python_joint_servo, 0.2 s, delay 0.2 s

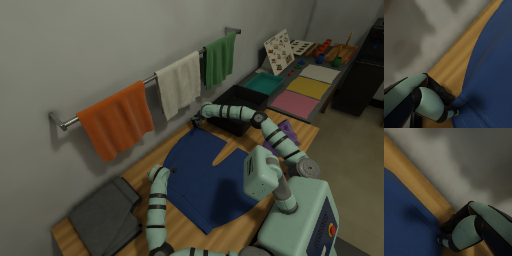R joints 140 53 -120 49 128 -57 40, 839 -249 793, 0 0 -100, 100 -3 0, 0, tips 13 28 104, 18 41 105, 3 41 106. L joints 109 64 -55 89 94 -97 76, 738 194 795, 0 0 -100, -100 3 0, 0, tips 13 -28 105, 18 -42 105, 3 -40 105. Torso joints 4. Base. Camera 202 426 1644, 52 -52 -68, -76 -65 -9
right.servo_j([2.444, 0.917, -2.087, 0.859, 2.241, -0.996, 0.702])
right.gripper.move(0.000)
right.move_thumb(0.013, 0.028, 0.104)
right.move_index(0.018, 0.041, 0.105)
right.move_middle(0.003, 0.041, 0.106)
left.servo_j([1.908, 1.120, -0.952, 1.551, 1.643, -1.690, 1.329])
left.gripper.move(0.000)
left.move_thumb(0.013, -0.028, 0.105)
left.move_index(0.018, -0.042, 0.105)
left.move_middle(0.003, -0.040, 0.105)
torso.move(0.004)
base.move(0.000, 0.000, 0.000)

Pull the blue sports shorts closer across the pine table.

right.servo_j([2.481, 0.948, -2.106, 0.929, 2.199, -0.970, 0.742])
right.move_thumb(0.016, 0.059, 0.089)
right.move_index(0.014, 0.019, 0.093)
right.move_middle(0.004, 0.029, 0.099)
left.servo_j([1.920, 1.132, -0.948, 1.568, 1.648, -1.701, 1.340])
left.move_thumb(0.017, -0.060, 0.089)
left.move_index(0.015, -0.020, 0.093)
left.move_middle(0.005, -0.030, 0.099)
